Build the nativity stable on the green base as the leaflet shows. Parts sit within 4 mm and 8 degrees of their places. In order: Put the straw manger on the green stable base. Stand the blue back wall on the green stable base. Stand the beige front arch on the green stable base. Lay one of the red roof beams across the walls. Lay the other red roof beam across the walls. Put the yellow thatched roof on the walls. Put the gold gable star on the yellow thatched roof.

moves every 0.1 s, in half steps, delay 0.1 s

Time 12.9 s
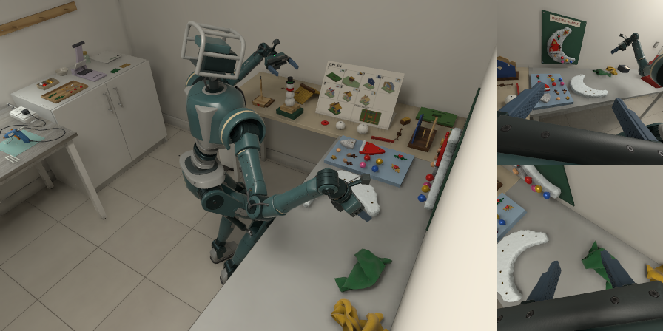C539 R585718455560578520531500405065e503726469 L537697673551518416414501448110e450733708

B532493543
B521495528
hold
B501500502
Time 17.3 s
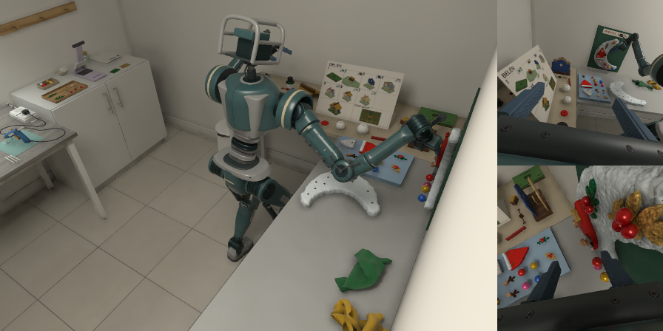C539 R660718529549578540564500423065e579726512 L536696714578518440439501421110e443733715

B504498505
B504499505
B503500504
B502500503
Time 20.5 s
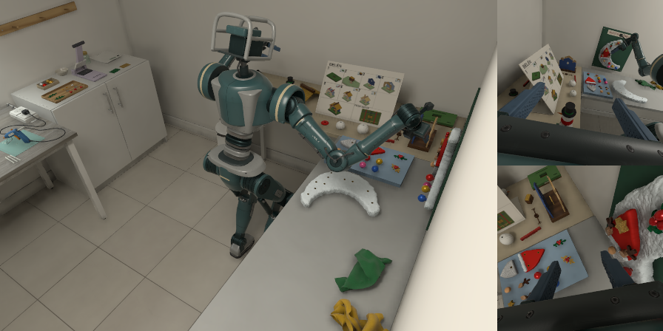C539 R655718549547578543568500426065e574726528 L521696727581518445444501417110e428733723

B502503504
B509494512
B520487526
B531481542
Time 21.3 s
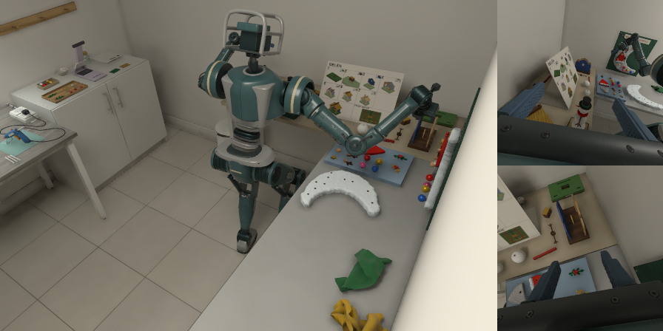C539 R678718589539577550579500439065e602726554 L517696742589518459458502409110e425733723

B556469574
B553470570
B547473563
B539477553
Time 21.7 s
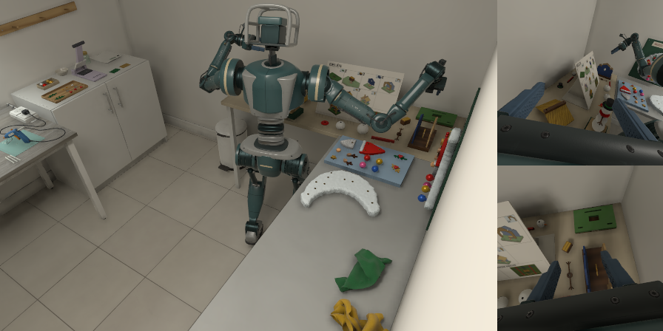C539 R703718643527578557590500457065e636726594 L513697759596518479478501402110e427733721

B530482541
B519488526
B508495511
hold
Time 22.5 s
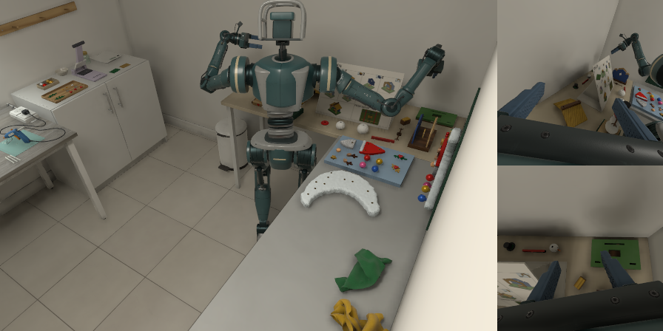C539 R712718678520578560595500469065e651726620 L508696768598518491491501400110e429733720

hold
R496516498497494499500
R491536494496484500500
R484562489493472500500e483508473
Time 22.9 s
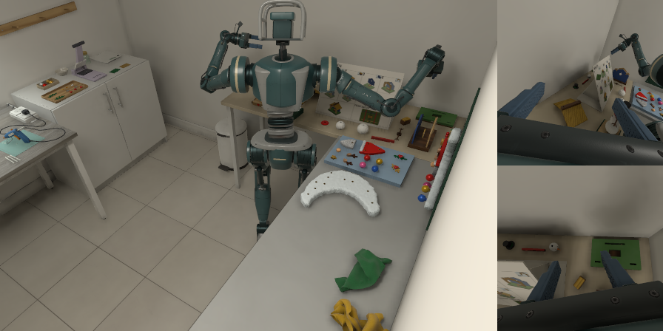C539 R711720678518578560596499471065e651727620 L508697769598518491491501400110e429733720

R480580487490464499500e480508468
R477594482488458500500e481512474
R474598481488456500500
R474602481488454500500
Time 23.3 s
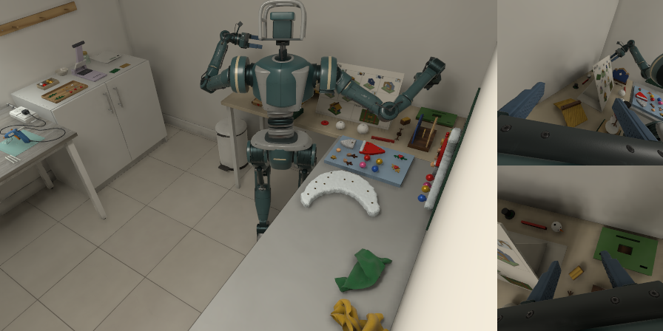C539 R707737675503582557600498498065e648729615 L508697769598518491491501400110e429733720

R474602481487454499500
R475596480487456499500
R478588481488460500500
R484566486491470501500
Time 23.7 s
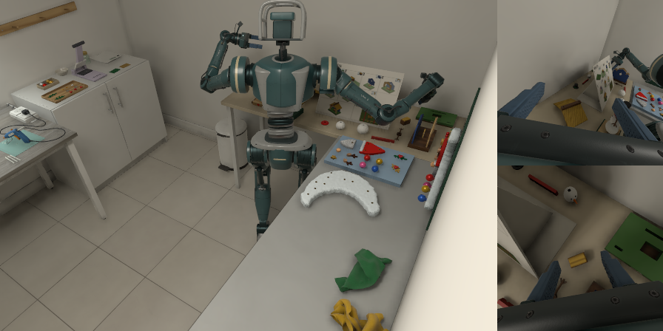C539 R702757671487587548596499529065e645732613 L508697769598518491491501400110e429733720

R490542492494480499500
R495520496497490499500
hold
hold
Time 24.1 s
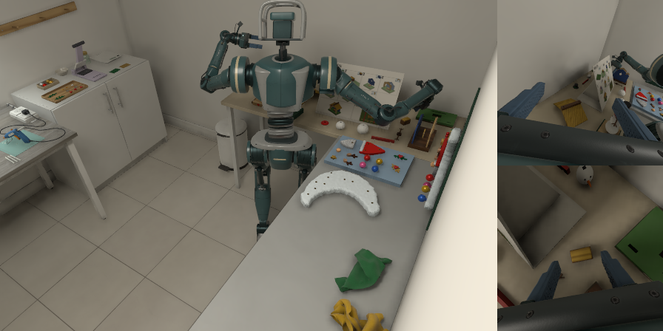C539 R700765670481589542591500541065e645732613 L508697769598518491491501400110e429733720

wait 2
R497510507
R493524511499500498500
R491538515
R490544518
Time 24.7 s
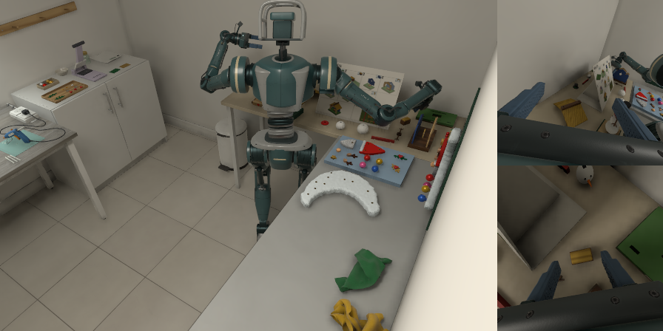C539 R699767671481589542591500541065e644733613 L508697769598518491491501400110e429733720

R494546513
R497544507
R498538501
R500528500
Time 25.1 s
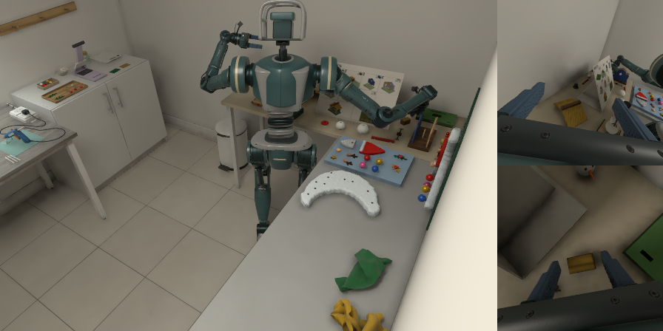C539 R698777673481589542591500541065e643735614 L508697769598518491491501400110e429733720

R500516500
R500506500
hold
R500500500500500500460
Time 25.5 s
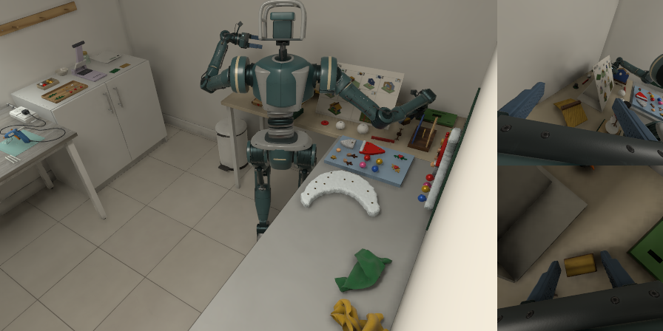C539 R698781673482589542591500541065e642736614 L508697769598518491491501400110e429733720

R500500500500500500460
R500500500500500500460
R499500498500500500460
R499500498500500500460
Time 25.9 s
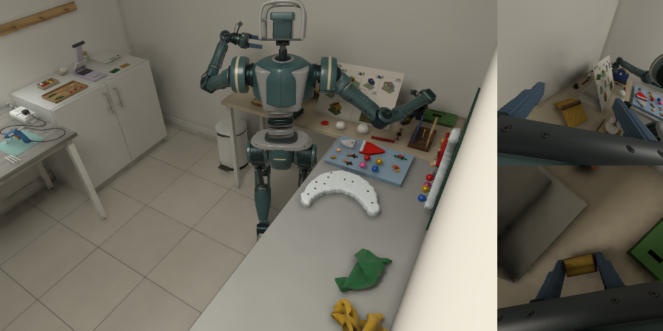C539 R698781673482589542591500541046e642736614 L508697769598518491491501400110e429733720

R500500500500500500490
R500498500500500500490
R500484500500500500490
R500470500
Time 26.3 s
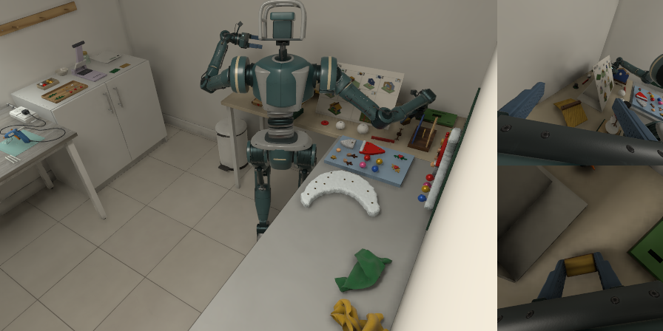C539 R698780673482589542591500541045e642736614 L508697769598518491491501400110e429733720

R501464502
R500468500
R500478500
hold
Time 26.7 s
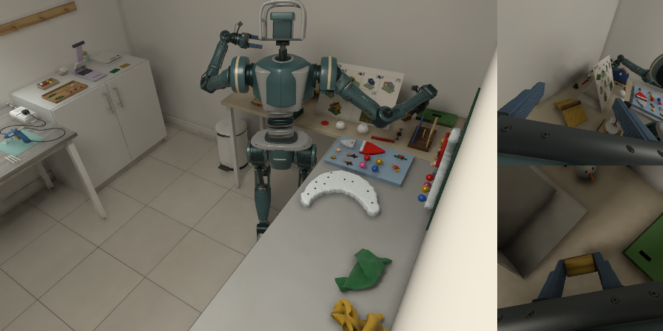C539 R698773673482589542591500541045e643735613 L508697769598518491491501400110e429733720

hold
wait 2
R517494504500510500500e504502510
R534486509500522500500e510498515
R556476514500536500500e518490521
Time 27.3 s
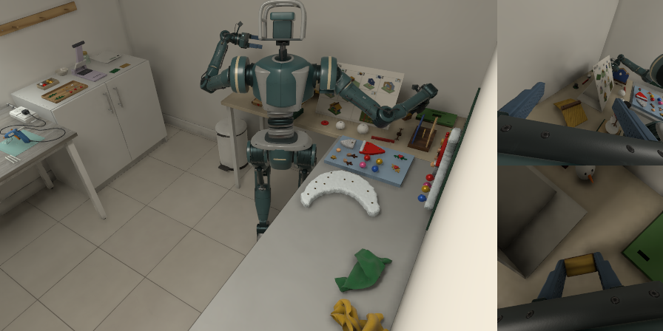C539 R699773673482589542592500539045e644734614 L508696768598518491491501400110e429733720

R576474516499550498500
R591474520499558498500
R599480522499560498500
R601484521500560500500
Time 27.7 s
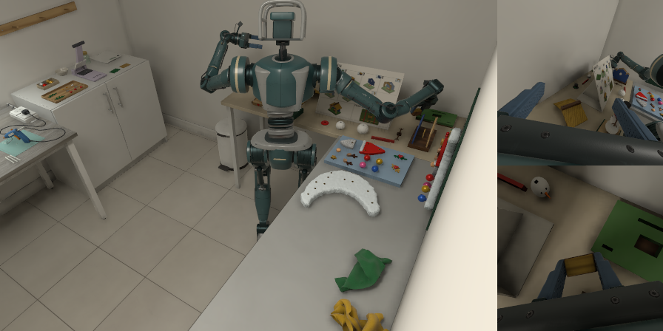C539 R713768677497589545600500507045e649731619 L508697768598518491491501400110e429733720

R599486522499562498500
R598488521499560498500
R592492518499556498500
R569510511499542498500
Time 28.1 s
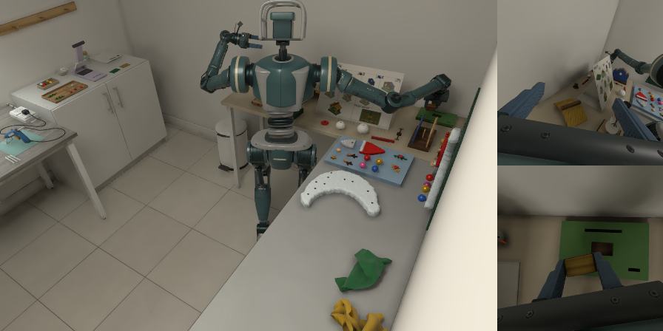C539 R734765681515589542594500465045e656723629 L508697768598518491491501400110e429733720

R545528507501526497500
R521538503502512499500
R507536500
R500524500
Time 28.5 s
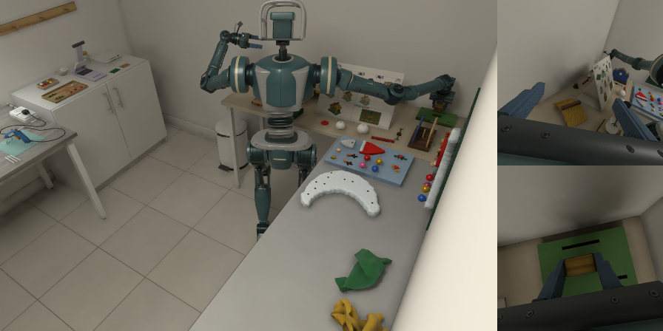C539 R744769682525589538584500446045e660718637 L508697769598518491491501400110e429733720

hold
hold
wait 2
R498508497
R498516494502502499500
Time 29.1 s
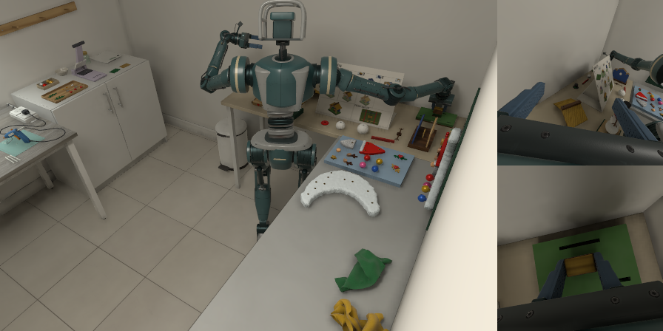C539 R744772682525589538584500446045e659719638 L508697769598518491491501400110e429733720

R500520496
R499514498
R498512501
R500512500
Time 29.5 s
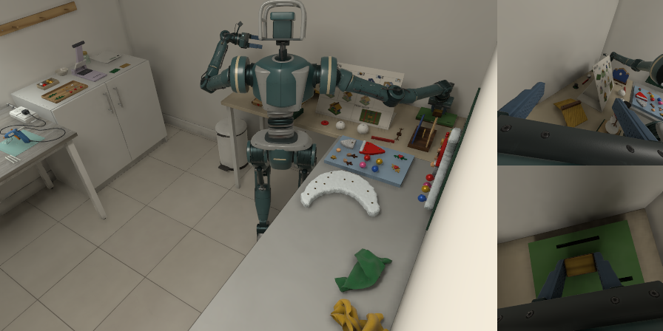C539 R744775682525589539583500445045e659721637 L508697769598518491491501400110e429733720

R500512500
R500512500
R500512500
R500510500
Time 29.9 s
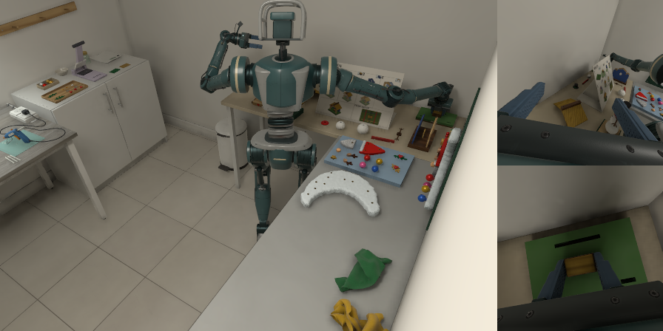C539 R744778682526589539583500445045e659722638 L508697769598518491491501400110e429733720

hold
hold
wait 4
R499500498
hold
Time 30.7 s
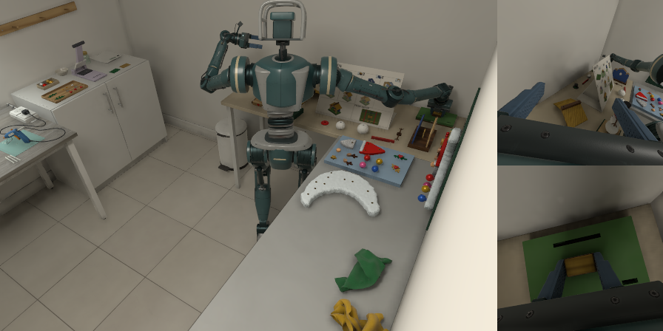C539 R744779682526589539583500445045e659722638 L508697769598518491491501400110e429733720

hold
R500500500500500500516
hold
hold
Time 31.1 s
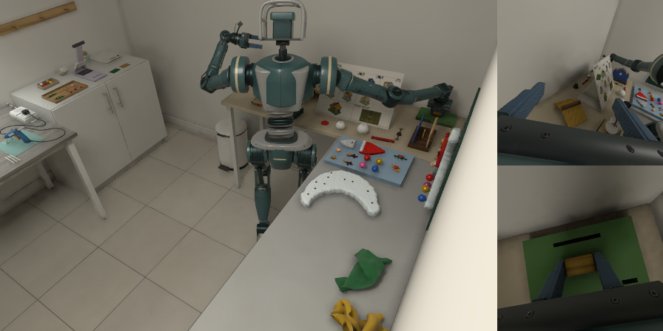C539 R744779681526588539583500445048e658722638 L508697769598518491491501400110e429733720

hold
hold
hold
R500484500
R499468498
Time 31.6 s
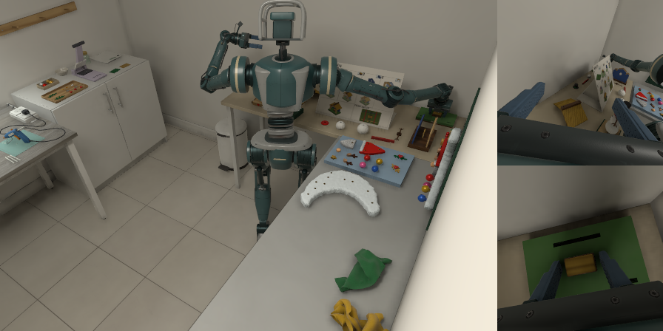C539 R744779681526588539583500445061e658722638 L508697769598518491491501400110e429733720

R494456494
R486454485500500500489e492502465
R468448468e480518442
R453442452502500499500
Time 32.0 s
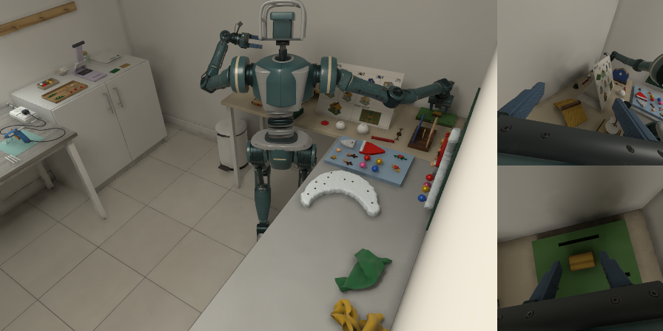C539 R743771680526588539583500445057e658721633 L508697769598518491491501400110e429733720

R444440438
R438440433502498499500
R436446429502498499500
R433450429503500501500
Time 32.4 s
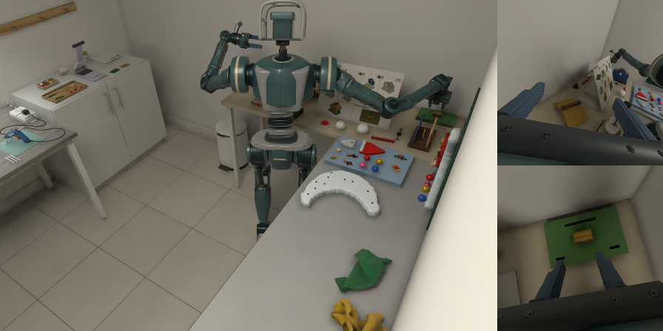C539 R732758669527588540584500445050e650727617 L508697769598518491491501400110e429733720

R432454430503500501500
R432456430
R431462428503498501500
R428468427503498501500
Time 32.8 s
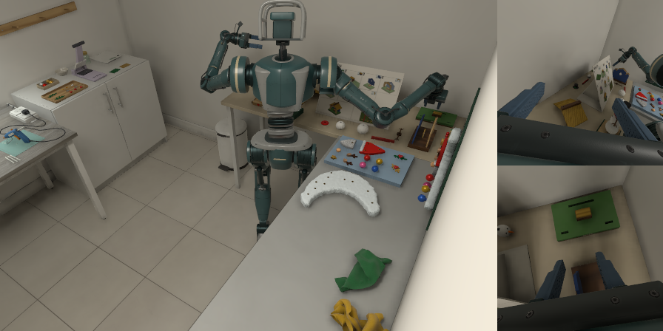C539 R718748654528587541584499445050e639731605 L508697769598518491491501400110e429733720

R429480429503498501500e440524462
R434490433e442524468
R448500448503498501500
R464502466
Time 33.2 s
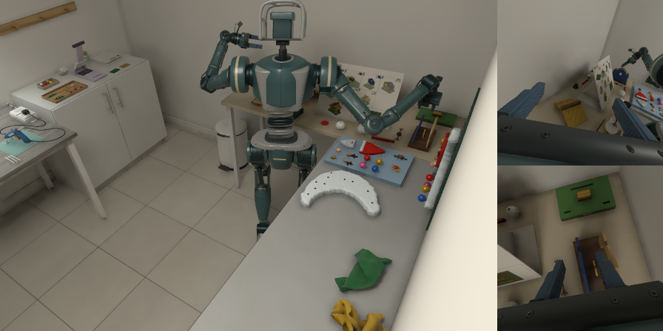C539 R703743639528586542584499446050e627736597 L508696769598518491491501400110e429733720

R483502485
hold
hold
hold
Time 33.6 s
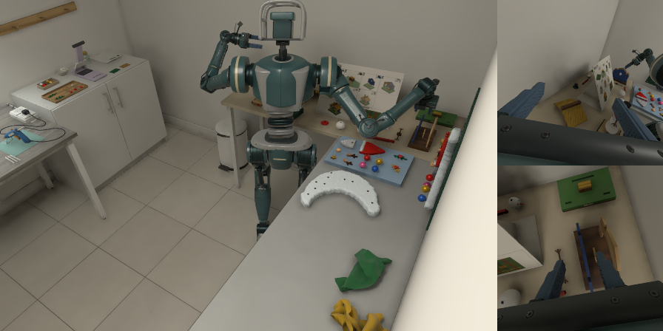C539 R699743634528586543584500446050e622737595 L508697769598518491491501400110e429733720

hold
hold
R504510510500500500492
R508520516
R509532522
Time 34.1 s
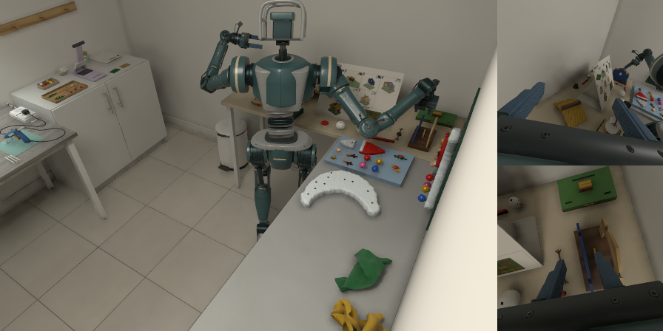C539 R699744635528586543584500446042e623737595 L508697768598518491491501400110e429733720

R508540521500498500497
R507542515
R503540505
R501536502
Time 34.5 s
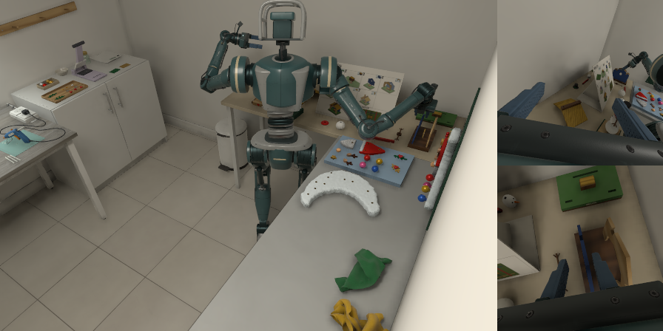C539 R701752639527586543585500447039e622740597 L508697769598518491491501400110e429733720

R500530500
R500516500
hold
hold
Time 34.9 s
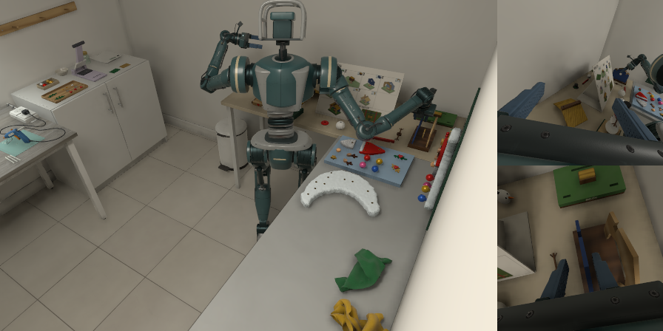C539 R701757639527586543585500447039e620742597 L508697769598518491491501400110e429733720

R500500500500500500461
hold
hold
hold
hold
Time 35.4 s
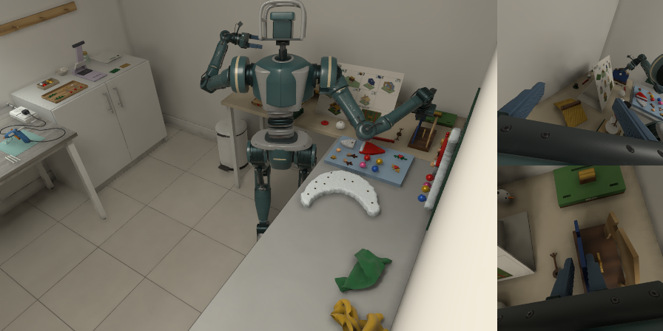C539 R701757639527586543585500447016e620742597 L508697769598518491491501400110e429733720

hold
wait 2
R500498500
R500484500
R500470500
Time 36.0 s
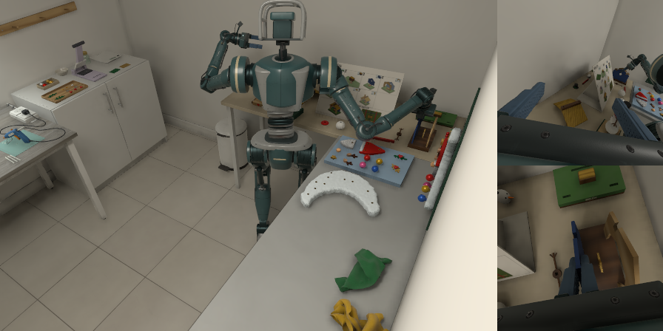C539 R701757639527586543585500447006e620742597 L508697769598518491491501400110e429733720

R500464500e513490501
R500466500e513492501
R500478500
hold
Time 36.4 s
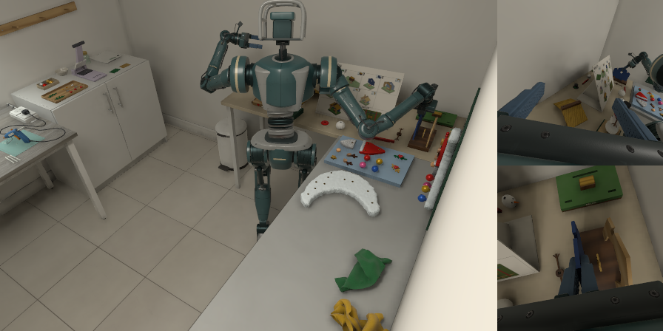C539 R701751639527586544585500447006e623740597 L508697769598518491491501400110e429733720

hold
hold
R512496511500512500500
R525490524503524501500
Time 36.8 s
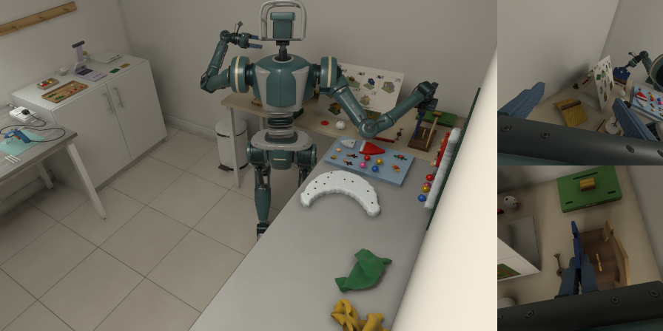C539 R701750639527586543584500446006e623740597 L508697769598518491491501400110e429733720

R544482543504540500500
R558478553506554501500
R566478563507562500500
R567482564507566500500
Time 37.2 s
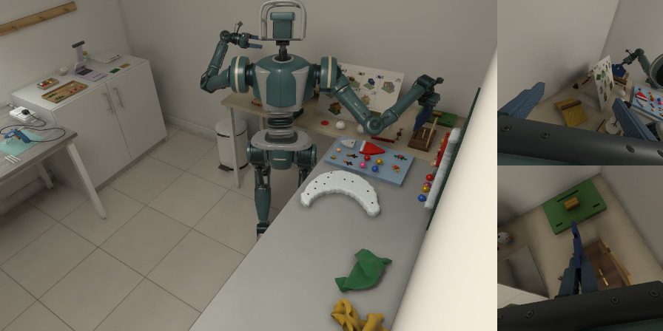C539 R711746648539585535563503423006e629739601 L508696768598518491491501400110e429733720

R568488563507566500500
R570492565508566502500
R568496566508566502500
R567496564508566502500
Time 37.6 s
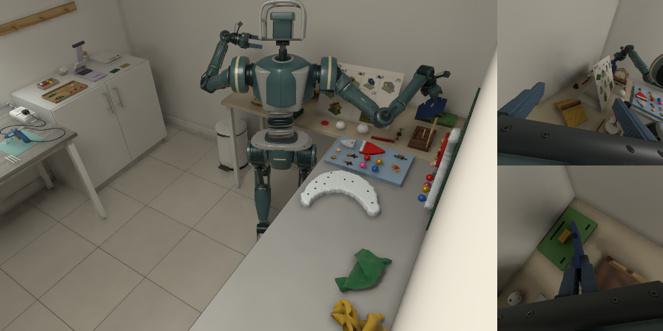C539 R725744661551584518521508403006e642734611 L508697769598518491491501400110e429733720

R567496564507568500500
R565498565507566500500
R562500565507564500500
R556502559507560503500e551382584
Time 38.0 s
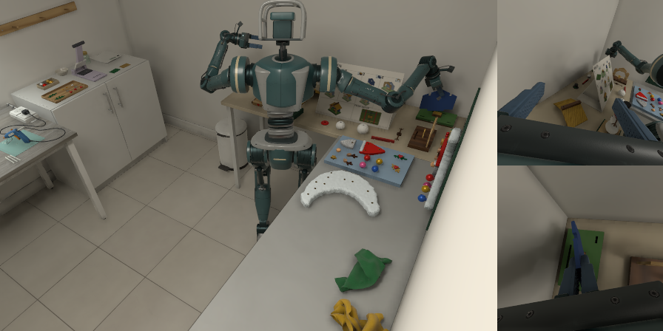C539 R739743675554584497475513404006e655723626 L508697769598518491491501400110e429733720

R545516545506548501500e535378570
R532530527504534500500
R515542509504518500500
R506540501
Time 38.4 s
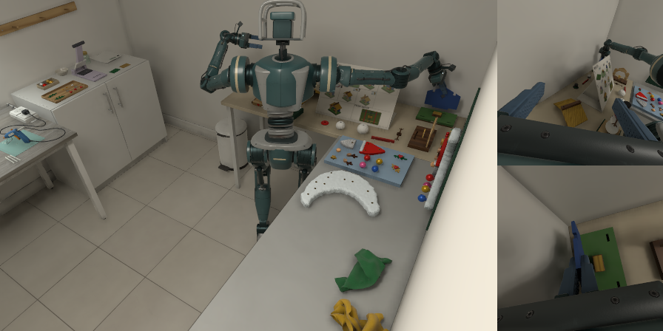C539 R748747683551584483447516417006e663700641 L508697769598518491491501400110e429733720

R499530498
R500512500501500502500
hold
hold
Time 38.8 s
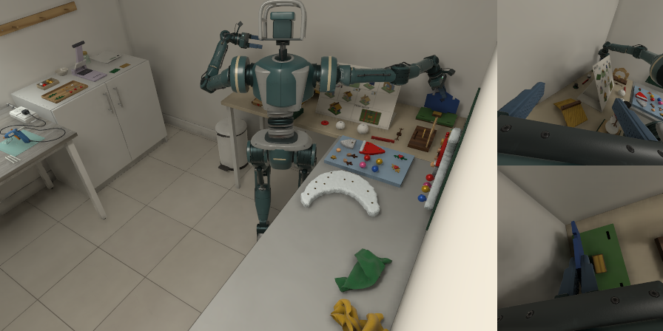C539 R748752683550585484446517418006e664697643 L508697769598518491491501400110e429733720

hold
R502506506498500501500
R504512514
R503510512
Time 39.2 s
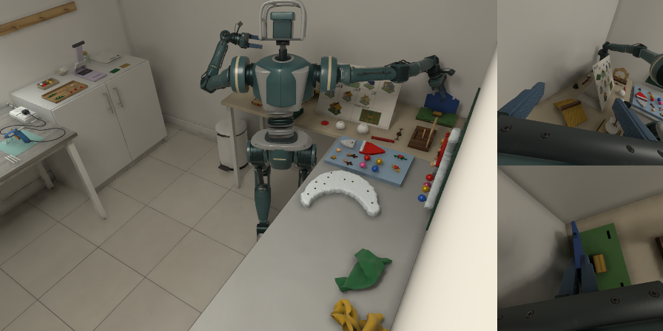C539 R749753684550585483446516418006e664695645 L508696768598518491491501400110e429733720

R500510504
hold
R499504498
R499504498
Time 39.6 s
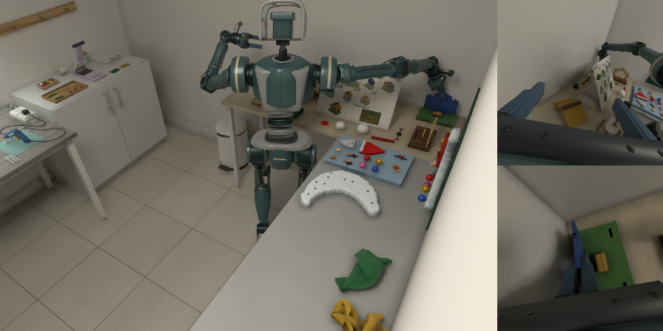C539 R749754685550585483446516418006e664691649 L508696768598518491491501400110e429733720

R498504497
R497504495
hold
R498504497497498502500
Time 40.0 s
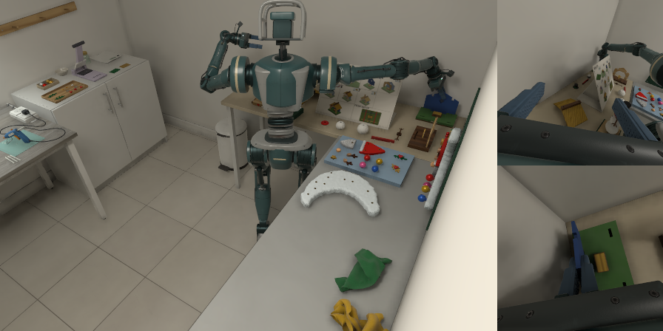C539 R749755685550585484445517418006e664692648 L508697769598518491491501400110e429733720

R499504498495498503500
R504506500493500504500
R506506506492502505500
R504506507492500505500
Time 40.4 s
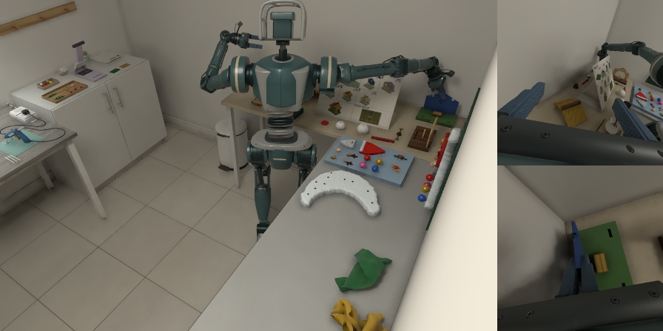C539 R749755685549585482446513417006e664691650 L508697769598518491491501400110e429733720

R503506508493500504500
hold
hold
R500500500
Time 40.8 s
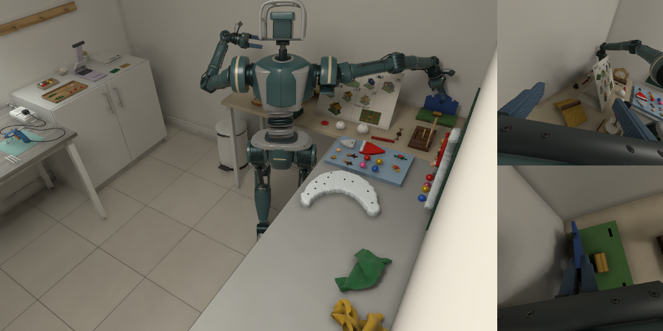C539 R750757686546586479445509417006e663689659 L508697769598518491491501400110e429733720

hold
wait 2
R500498500500500500515
hold
R500500500
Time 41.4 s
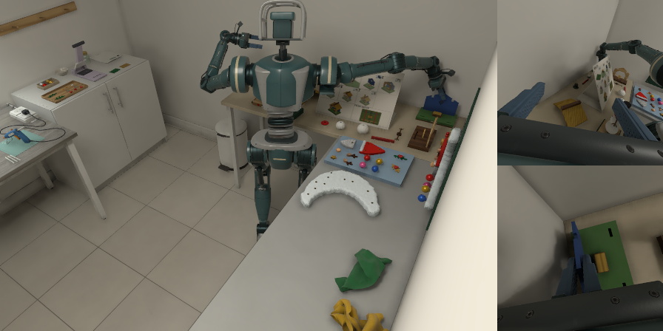C539 R750756686546586479445509417015e663689659 L508697769598518491491501400110e429733720

hold
hold
hold
R502496499504500495494
R500494500509500492500
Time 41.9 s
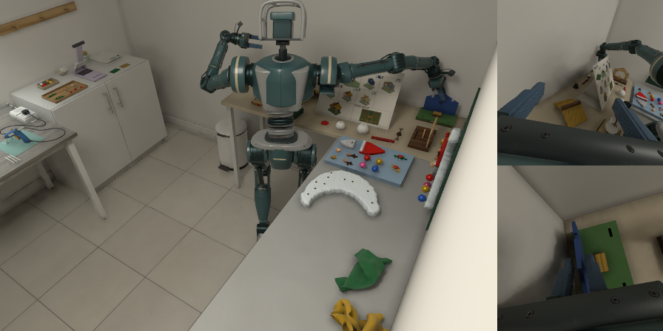C539 R750757686546586479445509417021e663689659 L508697769598518491491501400110e429733720

R499494503512500492500
R502492506512500492500
R504492507512500492500
R504492507512500492500
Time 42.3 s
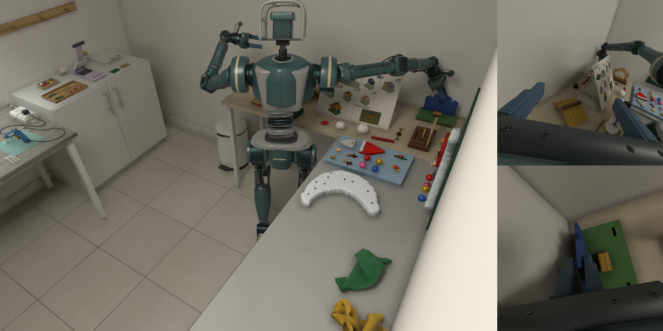C539 R750755687551585485446518418015e664690651 L508697768598518491491501400110e429733720

R504494507510500494500
R503494508508500495500
R502496506507500496500
R503496505
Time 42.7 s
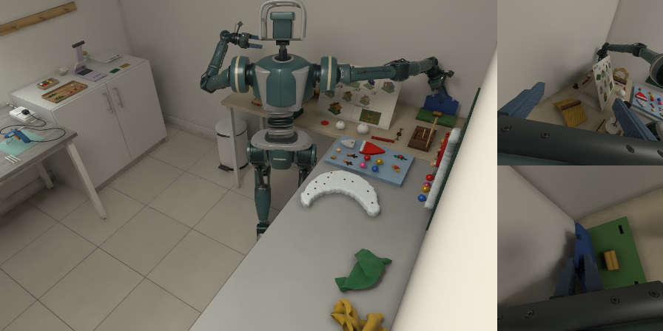C539 R751754688555583491447526420015e664694646 L508697769598518491491501400110e429733720

R501498502502500499500
hold
hold
R502500499
